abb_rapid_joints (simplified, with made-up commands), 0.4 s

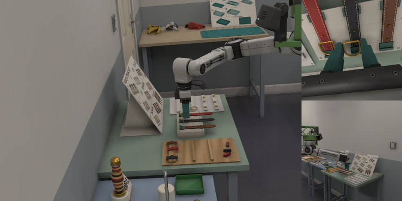R joints 39 77 -93 109 77 -92 56, 841 78 60, -1 0 -100, -24 97 0, 37. Torso joints 357. Base. Camera 489 1775 805, 27 -89 -36, -96 -26 -9
MoveAbsJ [38.7,76.6,-92.8,108.5,76.7,-91.9,56.2], v10, fine, tool0;
g_MoveTo 37.4;
Set_torso [356.5];
Set_base [0.0,0.0,0.0];

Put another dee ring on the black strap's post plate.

MoveAbsJ [37.9,76.0,-93.3,108.3,75.9,-91.1,57.9], v30, fine, tool0;
g_MoveTo 34.5;
Set_base [0.0,0.1,0.0];
